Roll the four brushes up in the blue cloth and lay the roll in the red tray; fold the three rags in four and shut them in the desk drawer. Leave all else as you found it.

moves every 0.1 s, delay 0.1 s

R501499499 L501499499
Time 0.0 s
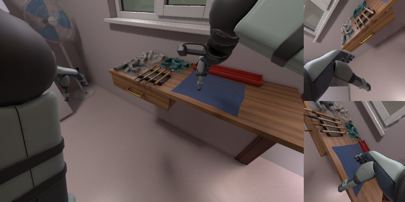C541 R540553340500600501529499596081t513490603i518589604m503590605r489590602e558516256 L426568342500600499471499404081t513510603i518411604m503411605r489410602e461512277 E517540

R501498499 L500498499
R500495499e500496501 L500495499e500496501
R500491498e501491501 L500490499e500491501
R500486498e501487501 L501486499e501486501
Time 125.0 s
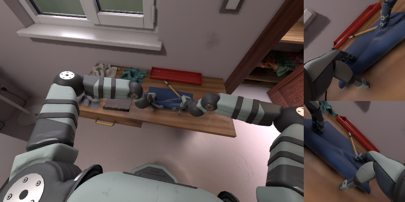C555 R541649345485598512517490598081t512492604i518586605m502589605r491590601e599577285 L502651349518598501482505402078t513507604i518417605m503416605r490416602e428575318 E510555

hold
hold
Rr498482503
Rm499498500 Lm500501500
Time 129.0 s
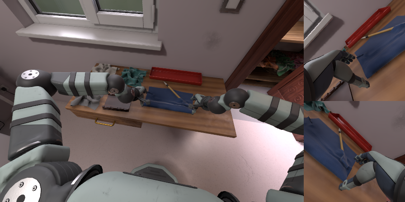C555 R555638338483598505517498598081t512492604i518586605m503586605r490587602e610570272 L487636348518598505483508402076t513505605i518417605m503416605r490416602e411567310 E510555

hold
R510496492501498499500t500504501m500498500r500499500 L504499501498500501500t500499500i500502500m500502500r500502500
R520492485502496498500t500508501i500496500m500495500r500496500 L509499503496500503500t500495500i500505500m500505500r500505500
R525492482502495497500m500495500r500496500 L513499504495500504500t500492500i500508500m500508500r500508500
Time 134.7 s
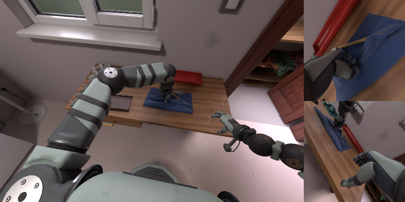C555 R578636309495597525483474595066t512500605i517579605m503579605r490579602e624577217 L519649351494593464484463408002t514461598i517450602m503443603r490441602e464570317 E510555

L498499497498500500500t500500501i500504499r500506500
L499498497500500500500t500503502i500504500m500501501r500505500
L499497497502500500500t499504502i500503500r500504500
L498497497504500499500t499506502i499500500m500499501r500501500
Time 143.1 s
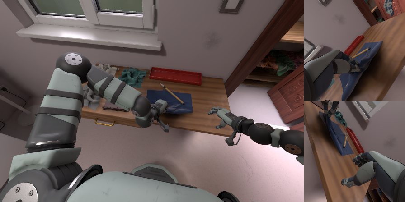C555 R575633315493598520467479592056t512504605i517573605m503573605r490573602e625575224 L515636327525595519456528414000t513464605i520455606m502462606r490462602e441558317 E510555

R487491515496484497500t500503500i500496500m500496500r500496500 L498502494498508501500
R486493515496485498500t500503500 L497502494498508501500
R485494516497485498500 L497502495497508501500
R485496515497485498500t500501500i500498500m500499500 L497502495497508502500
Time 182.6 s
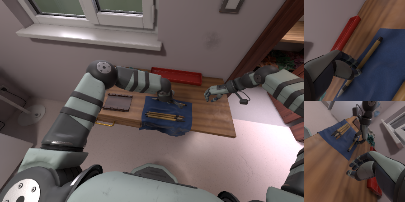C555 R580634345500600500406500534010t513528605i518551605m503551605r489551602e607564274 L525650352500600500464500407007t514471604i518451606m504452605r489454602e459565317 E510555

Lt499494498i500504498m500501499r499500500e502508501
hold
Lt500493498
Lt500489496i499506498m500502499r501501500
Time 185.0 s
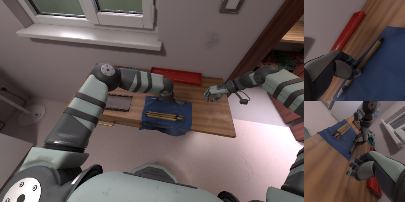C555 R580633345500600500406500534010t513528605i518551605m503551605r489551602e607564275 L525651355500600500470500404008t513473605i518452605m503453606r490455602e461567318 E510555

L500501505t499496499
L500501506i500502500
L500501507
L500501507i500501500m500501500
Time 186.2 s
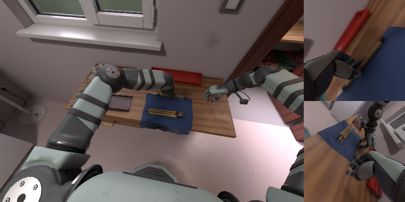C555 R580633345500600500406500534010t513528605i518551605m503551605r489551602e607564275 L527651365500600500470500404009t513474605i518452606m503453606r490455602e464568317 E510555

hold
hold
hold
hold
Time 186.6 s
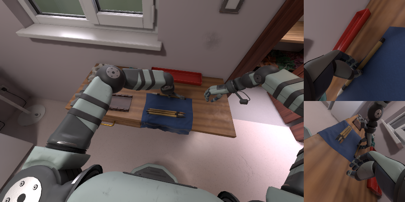C555 R580633345500600500406500534010t513528605i518551605m503551605r489551602e607564275 L527651365500600500470500404009t513474605i518452606m503453606r490455602e464568317 E510555

hold
hold
hold
hold
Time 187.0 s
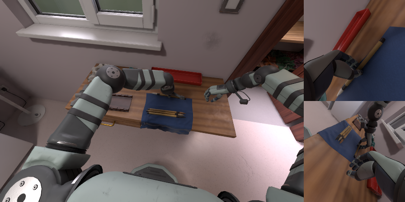C555 R580633345500600500406500534010t513528605i518551605m503551605r489551602e607564275 L527651365500600500470500404009t513474605i518452606m503453606r490455602e464568317 E510555

hold
hold
L498500496
L497500492501499499500
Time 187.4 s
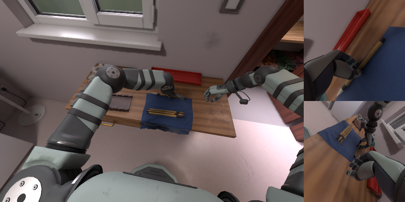C555 R580633345500600500406500534010t513528605i518551605m503551605r489551602e607564275 L527651365500600500470500404009t513474605i518452606m503453606r490455602e464568317 E510555

L497500490
L497500490
L497500490
L498500490
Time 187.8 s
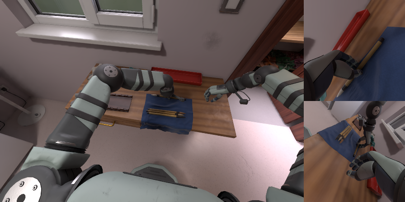C555 R579633345500600499406500534010t513528605i518551605m503551605r489551602e607564274 L526651362501600501471501404009t513474605i518452606m503453606r490455602e463568317 E510555

L498500490
L497500490
L497500490
L497500491
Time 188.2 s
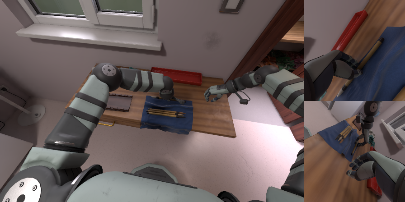C555 R580633345500600500406500534010t513528605i518551605m503551605r489551602e607564274 L525651358501600501471501404009t513473605i518452606m503453606r490455602e462567317 E510555

L497500490
L497500490
L498500490
L498500490
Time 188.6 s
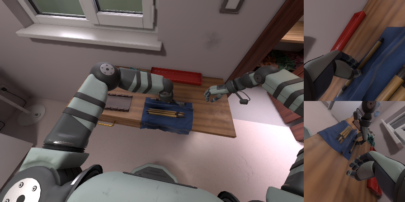C555 R580633345500600500406500534010t513528605i518551605m503551605r489551602e607564275 L525651354501600501471501404009t513473605i518452606m503453606r490455602e461566317 E510555

L497500490
L497500490
L497500490
L498500489
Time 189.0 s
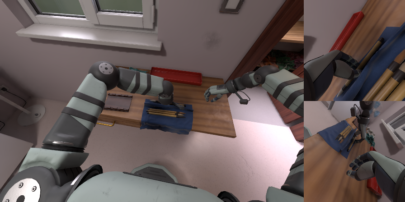C555 R580633345500600500406500534010t513528605i518551605m503551605r489551602e607564275 L524651350501600501471501404009t513473605i518452606m503453606r490455602e460565317 E510555

L498500489
L498500489
L497500489
L497500490e499504501
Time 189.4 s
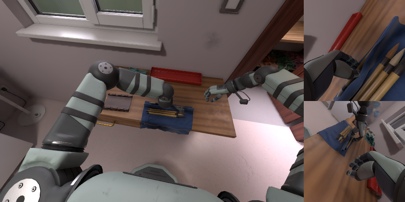C555 R580633345500600500406500534010t513528605i518551605m503551605r489551602e607564275 L523651346501600501471501404008t513473605i518452606m503453606r490455602e460565317 E510555

hold
L498501498
hold
hold
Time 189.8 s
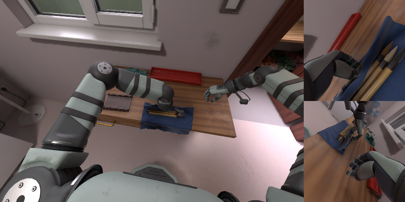C555 R580633345500600500406500534010t513528605i518551605m503551605r489551602e607564275 L523651344501600501471501404008t513473605i518452606m503453606r490455602e460565317 E510555

hold
L499500499
hold
hold
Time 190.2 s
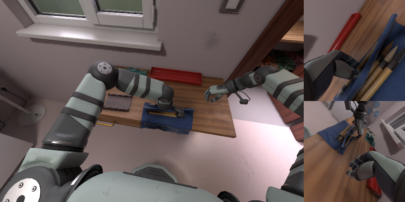C555 R580633345500600500406500534010t513528605i518551605m503551605r489551602e607564275 L523651344501600501471501404008t513473605i518452606m503453606r490455602e460565317 E510555

hold
hold
hold
hold
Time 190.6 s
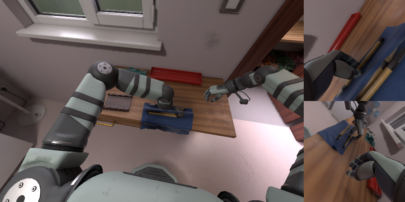C555 R580633345500600500406500534010t513528605i518551605m503551605r489551602e607564275 L523651344501600501471501404008t513473605i518452606m503453606r490455602e460565317 E510555

hold
hold
hold
hold
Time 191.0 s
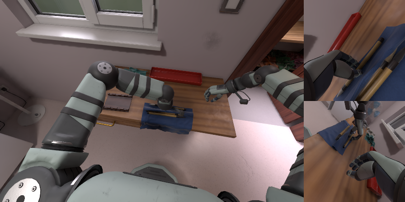C555 R580633345500600500406500534010t513528605i518551605m503551605r489551602e607564275 L523651344501600501471501404008t513473605i518452606m503453606r490455602e460565317 E510555

hold
L499499499499500501500
L500497499499501501500t500498499i499500499m500499499r500497500
L500497499t499501499i500496499m500494499r500493500
Lt500503499i500493499m500492499r500490500
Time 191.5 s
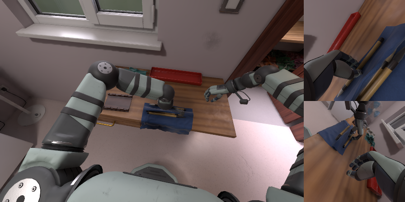C555 R580633345500600500406500534010t513528605i518551605m503551605r489551602e607564275 L523650343499600500471499404009t513474605i518451606m503452606r490454602e460565317 E510555

Lt500504500r500492500
Lt500503500
hold
hold
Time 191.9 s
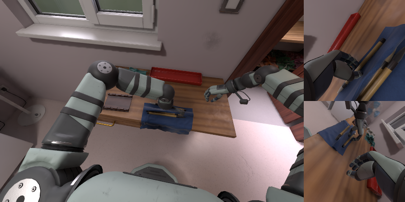C555 R580633345500600500406500534010t513528605i518551605m503551605r489551602e607564275 L523650343500600500470499404019t513477605i518445605m503445605r490445602e460565317 E510555

hold
hold
R497501498 L499486499500501500500
R495503497 L498475500500503500500
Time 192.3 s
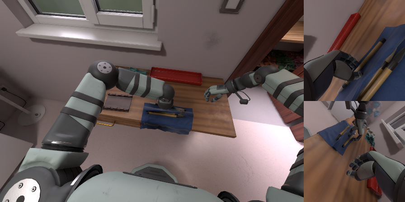C555 R580633345500600500406500534010t513528605i518551605m503551605r489551602e607564274 L523650343500600500470499404020t513477604i518444605m503445605r490444602e460565317 E510555

R493504496 L497476500500506500500
R492503496 L495484500500509500500t500498500i500501500m501501500r500502500
R491503496500501499500 L492490501499512500500t500495500i500504500m501504500r500505500
R491503496500501498500 L489493502499515500500
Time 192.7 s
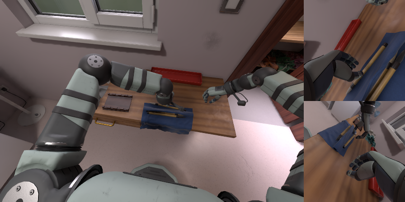C555 R577635344500600500406500534010t513528605i518551605m503551605r489551602e607565274 L522641344499600500463499407020t513477604i518445605m503445605r490445602e455558317 E510555

R490502496 L484495502499516501500t500499500i499500500m500499500
R489502495500501498500 L481496502499516501500t500494499i500502500m500501500
R489502495 L478497502498516501500t500499500i500501500e466503499
R489502495499501499500 L476497503498516501500t500497499m500501500
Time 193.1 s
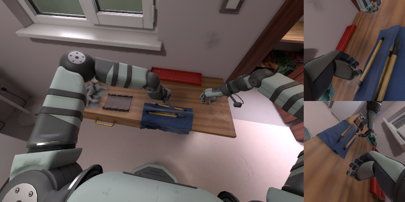C555 R574637342503600499407503535010t513528605i518551605m503551605r489551602e608565273 L516639345498600498443498418013t513472604i518447605m504447605r490449602e443556317 E510555

R488502496499501499500 L475498504499516501500t501491497i500505498m500503499
R487502496499501498500 L475498504499517501500t500501500i499500500m500499500
R488503496 L476499503498517501500t500496499i500503500m500501500
R488503497500500498500 L477499503498516501500t501491496i500505498m500503499
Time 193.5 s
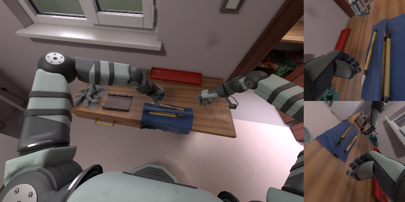C555 R569638341505600498407505537010t513528605i518551605m503551605r489551602e608565273 L506638347496600497425495435004t513466603i518451604m504449604r490449602e430557315 E510555

R489504497500501498500 L479500503499516502500t501486494i500508497m500505498
R489504498499502498500 L480501503499516502500t499508503i500497502m500500501
R489505498499502498500 L482503502499516502500t499511504i500496502
R488506498499501498500 L482506502499516502500
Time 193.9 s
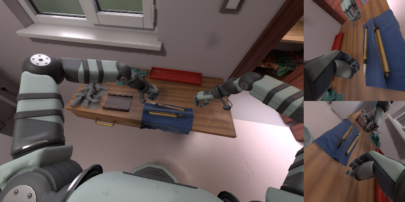C555 R566639340507600498408508538010t513528605i518551605m503551605r489551602e607566275 L498638348493600496413493452000t513461601i518453604m504452603r490449602e422556313 E510555

R488507498499502498500 L483508502499516503500
R488507499499502498500 L483511501499516503500
R487507499499502497500 L484512501500516503500
R488507499 L485512500500515502500
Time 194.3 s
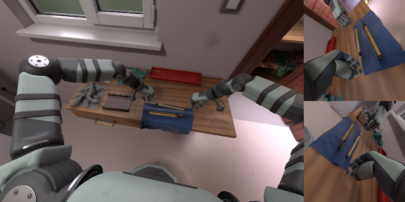C555 R560643340510599495409511541010t513528605i518551605m503551605r489551602e605567277 L490642349489599497403488477009t512472605i518450605m504450605r490449602e421557312 E510555

R493504499500501499500 L491507500500509501500
R498501499 L496502499500503501500
hold
L500499499500500500500
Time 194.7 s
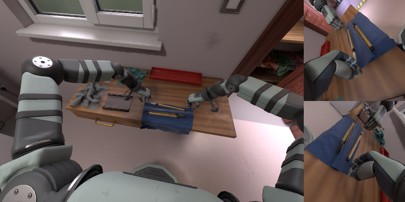C556 R557645340512599495410514542010t513528605i518551605m503551605r489551602e604567279 L486646350486599499401486491010t512472605i518450605m504450605r490449602e421558313 E510555

Le499505501
hold
hold
R500502498 L501502498
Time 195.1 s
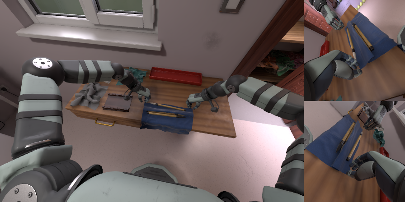C555 R557645340512599495410513542010t513528605i518551605m503551605r489551602e604567279 L486646350486599499401486491010t512472605i518450605m504450605r490449602e421559313 E510555

R500505496 L502505496
R500507495 L502507495
R499506496 L501507495
R499506496e499506501 L500507495
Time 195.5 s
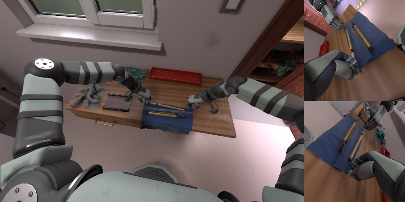C555 R557647339512599494410514542010t513528605i518551605m503551605r489551602e604568278 L486647349486599499401486491010t512472605i518450605m504450605r490449602e421560313 E510555

R499505496e501507500 L500506496
R499503496 L501503497
hold
hold
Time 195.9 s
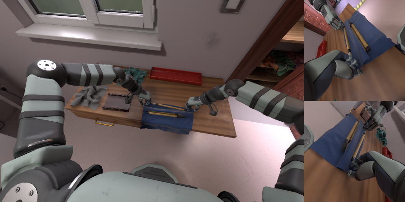C555 R557649337512599494410514542010t513528605i518551605m503551605r489551602e605570278 L487650348486599499401486491009t512472605i518450605m504450605r490449602e421561313 E510555

R500499500
hold
hold
R500500499 L499500499
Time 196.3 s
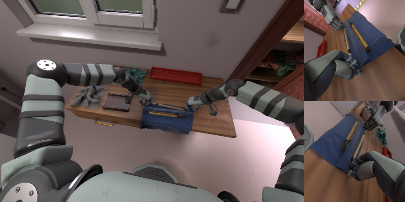C555 R557649338512599495410514542010t513528605i518551605m503551605r489551602e605570278 L487650347486599499401486491009t512472605i518450605m504450605r490449602e421561313 E510555

R500501499 L499501499
R500502498
R499502498 L499502499
R500502499
R500502499 Li500499500
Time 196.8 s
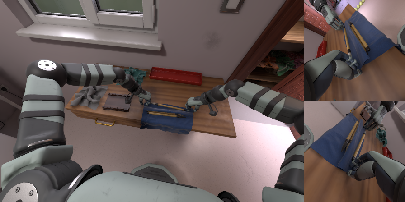C555 R557650338512599495410513542010t513528605i518550605m503550605r489551602e605570278 L487650348487599499401487491009t512472605i518450605m504450605r490449602e421561314 E510555

Ri500501501 L499501499
Rm500501501 Lm500499500
hold
Ri500502501 Lm499499500
L499502499i500499501
Ri500503501
Rm500502501 Li500498501
Ri500503501 L499502499
L499502500m501500500
R501502502i500504501 L500502502
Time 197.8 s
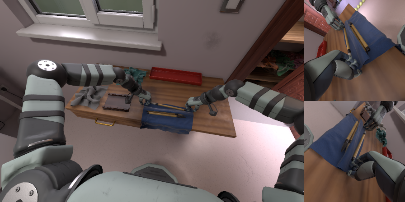C555 R557650338512599495410513542009t513528605i518549605m503550605r489551602e605570279 L487650348487599499401487491010t512472605i517450605m503449605r490449602e421561314 E510555

R502502505 L500502506i500497500
R502502507 L501501508
R502502508 L501501508
R502502508 L501502507i500497501
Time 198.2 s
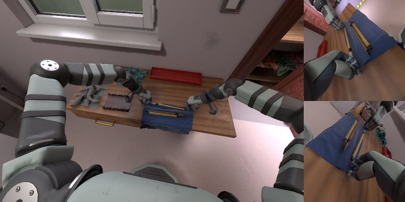C555 R557650340512599495410513542010t513528605i518550605m504551605r489551602e604570280 L487650350487599499401487491010t512472605i517450605m504449605r490449602e423562315 E510555

R502502507i500504501 L501502507
R502502507 L500501508m499500501
R502502507 L500502508
R502502507 L501502507i501497501
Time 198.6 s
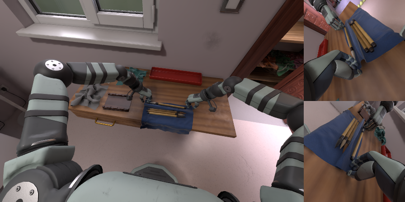C555 R558649343512599495410513542010t513528605i517551606m504551606r489551602e601570282 L488650353487599499401487491010t512472605i517450605m504450605r490449602e425562315 E510555

R502502507m499501500 L501502507m500499500
R502502507i501503500 L500502508
R502502507 L500502508
R502502507m500501500 L501502508
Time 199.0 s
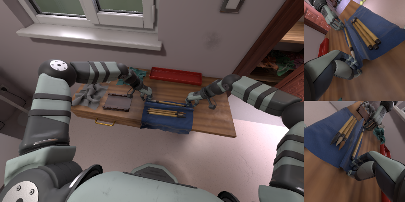C555 R558649347512599495410513542011t513528605i518551605m503551605r489551602e599570284 L489650357487599499401487491010t512472605i518450605m503450605r490449602e427563316 E510555

R502502507 L501502507i500496501
R502502507i500502501 L500502507i499496501m501499500
R502502507 L500502507
R502502507i499502501 L500502507
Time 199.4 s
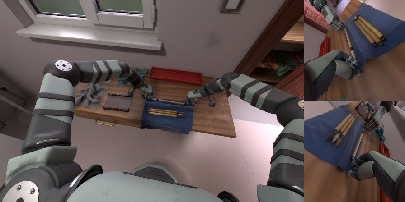C555 R559649350512599495410513542011t513528605i518551605m503551605r489551602e597570286 L489650360487599499401487491010t512472605i518449605m503449605r490449602e430563317 E510555

R502503507m501500500 L501502507
R503503507 L501502508m499501500
R502502507i500502501 L501502508
R502502507 L500502508
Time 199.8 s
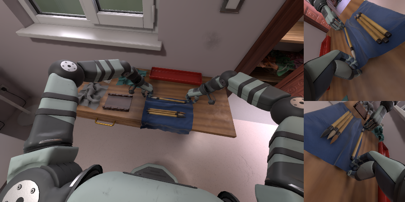C555 R560649354512599495410513542010t513528605i517551605m504551605r489551602e594571288 L490650363487599499401487491010t512472605i517449605m504449605r490449602e433564318 E510555

R502503507m500499500 L500502507i500497501
R502503507 L501502507
R502502507 L501502508
R502502507i500504501 L501502508i501498501
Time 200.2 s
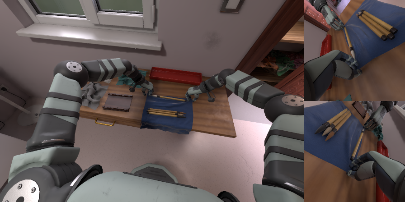C555 R560649357512599495410513542010t513528605i517550605m504551605r489551602e591571290 L490650367487599499401487491010t512472605i517449605m503450605r490449602e436565318 E510555

R502503507500500499500 L501502507
R502503507 L501502507
R502502507 L500502508
R502502507i500505501 L500502508i500497501
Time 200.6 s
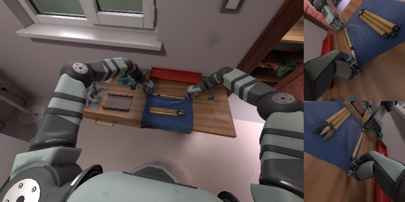C555 R561649360512599495410513542009t513528605i517549605m504550605r489551602e587572292 L491650370487599499401487491010t512472605i518450605m503450605r490449602e439567319 E510555

R502502507 L501502507
R502502507 L501502507
R502502506 L500502506i499497501
R501503504 L500502504i499496501
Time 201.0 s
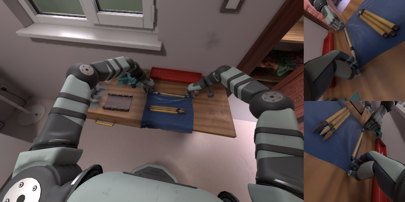C555 R562649364512599495410513542010t513528605i518551605m504550605r489551602e582573294 L492650374487599499401487491010t512472605i518450606m503450605r490449602e443568319 E510555

hold
hold
hold
hold
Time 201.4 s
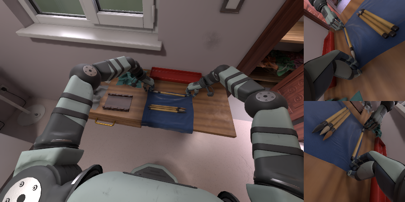C555 R562649365512599495410513542010t513528605i517551605m504550605r489551602e580574295 L492650375487599499401487491010t512472605i517450606m503450605r490449602e444569319 E510555

hold
Ri501504502 Li501496501
hold
hold
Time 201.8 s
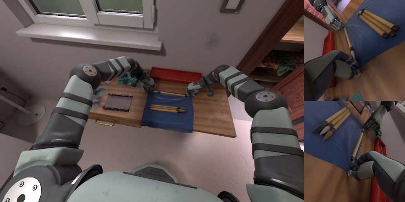C555 R562649365512599495410513542010t513528605i518550605m504550605r489551602e580574295 L492650375487599499401487491010t512472605i517450606m503450605r490449602e444569319 E510555

hold
R501503500i500505501 L500502501
R501502502 L500502504i500496500
R501502504 L500502506
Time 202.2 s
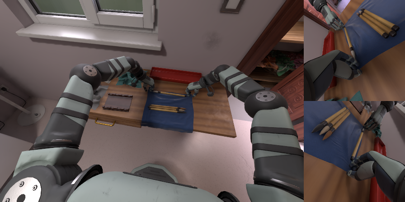C555 R562649366512599495410513542010t513528605i518550606m504550605r489551602e580574296 L492650375487599499401487491010t512472605i518450606m503450605r490449602e444569319 E510555

R502502505i500504500 L500502506
R502503505 L501502506
R501502505 L501502506i500497501
R501502505i499503501 L501502506
